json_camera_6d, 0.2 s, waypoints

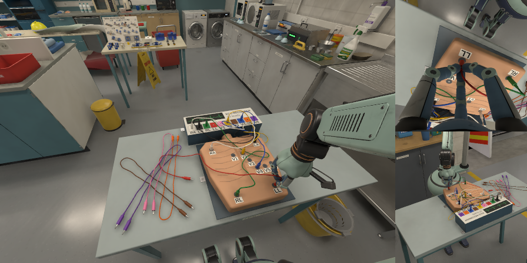R 285 166 511, 0 70 72, -100 6 -7, 2, tips 0 -10 146, 9 5 146, -6 3 146. Base. Head -13 46. Camera 587, 0 -70 -72
{"arm": {"position": [0.285, 0.166, 0.511], "rotation": [0.092, 0.714, -0.694, -0.996, 0.063, -0.068], "gripper": 0.002, "thumb": [0.000, -0.010, 0.146], "index": [0.009, 0.005, 0.146], "middle": [-0.006, 0.003, 0.146]}, "base": [0.000, 0.000, 0.000], "head": [-0.225, 0.799]}

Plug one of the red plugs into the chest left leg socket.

{"arm": {"position": [0.285, 0.172, 0.517], "rotation": [0.092, 0.714, -0.694, -0.996, 0.064, -0.067], "gripper": 0.000, "thumb": [0.000, -0.005, 0.144], "index": [0.001, 0.001, 0.142], "middle": [-0.001, 0.000, 0.142]}, "base": [0.000, 0.000, 0.000], "head": [-0.223, 0.799]}
